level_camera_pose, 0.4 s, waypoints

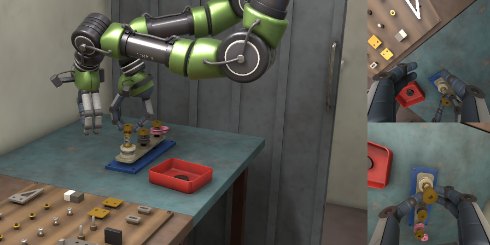R -134 446 1379, -18 98 4, -97 -18 15, 18, tips 0 -17 143, 12 18 145, -12 18 145. L -222 407 1265, 0 100 0, -41 0 91, 46, tips 0 32 146, 12 -31 146, -12 -31 147. Base. Camera 560, 1 30 95, 100 -2 0
R466612595482598504403482515018t500500500i500500500m500500500 L445602566500600500459500591046t500500500i500500500m500500500 B500500500

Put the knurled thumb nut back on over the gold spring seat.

R466612594495598517471482594003t500536478i500468482m500466481
